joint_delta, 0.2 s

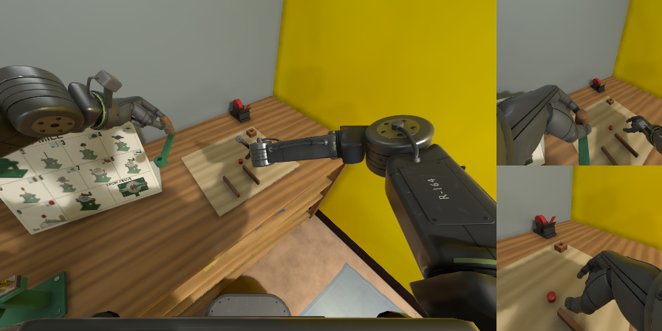R joints 90 18 -116 89 35 -60 148, 627 -8 104, 33 44 -83, 80 -61 -1, 23, tips 12 14 104, 12 64 105, 5 36 62, -9 34 55, -18 32 50. L joints 105 77 -86 132 71 -59 98, 484 203 348, 23 -60 -76, -94 -35 0, 8, tips 14 -25 105, 13 -54 105, 6 -38 52, -9 -36 47, -18 -35 43. Torso joints 729. Base. Head 0 49. Camera 135 4 596, 66 0 -75, 0 -100 0

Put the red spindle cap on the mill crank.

R460457514427493499491501t500500500i501500500m500500500r500500500l500500500 L498501499502496502502492t502475490i505525489m500500501r500500500l500500500 T503 B500500500 E500500
